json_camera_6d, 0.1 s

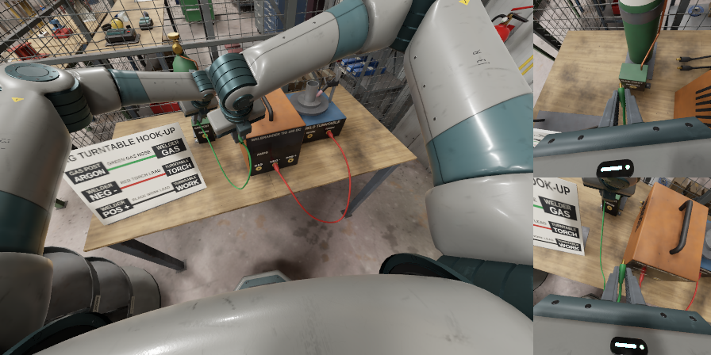R -86 -128 562, -12 13 98, 88 -45 17, 15. L -310 -255 791, -42 12 90, 79 -43 43, 14. Base. Head -9 55. Camera 706, 0 -57 -82
{"right": {"position": [-0.086, -0.128, 0.562], "rotation": [-0.463, -0.884, 0.064, 0.878, -0.448, 0.169], "gripper": 0.015}, "left": {"position": [-0.310, -0.255, 0.791], "rotation": [-0.439, -0.895, -0.081, 0.795, -0.428, 0.430], "gripper": 0.014}, "base": [0.000, 0.000, 0.000], "head": [-0.161, 0.961]}

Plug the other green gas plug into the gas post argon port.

{"right": {"position": [-0.073, -0.084, 0.616], "rotation": [-0.433, -0.900, 0.055, 0.895, -0.421, 0.150], "gripper": 0.000}, "left": {"position": [-0.297, -0.236, 0.817], "rotation": [-0.368, -0.928, -0.054, 0.836, -0.356, 0.418], "gripper": 0.000}, "base": [0.000, 0.000, 0.000], "head": [-0.161, 0.961]}
